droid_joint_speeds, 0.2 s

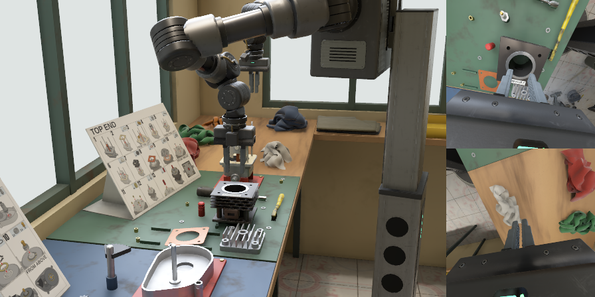R joints 107 40 -125 110 -63 4 -123, 491 -310 1088, 0 0 -100, 98 18 0, 7. L joints 78 40 -118 133 -69 -30 -78, 315 267 967, 0 0 -100, -98 -22 0, 32. Torso joints 922. Base. Camera -261 1545 1435, 41 -87 -28, -90 -43 -1

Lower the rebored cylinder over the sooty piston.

[0.00, -0.01, 0.00, 0.00, 0.00, 0.00, 0.00, 0.92, -0.12, 0.02, 0.00, -0.13, 0.08, -0.07, -0.16, 0.70, 0.000, 0.000, 0.000, 0.00]
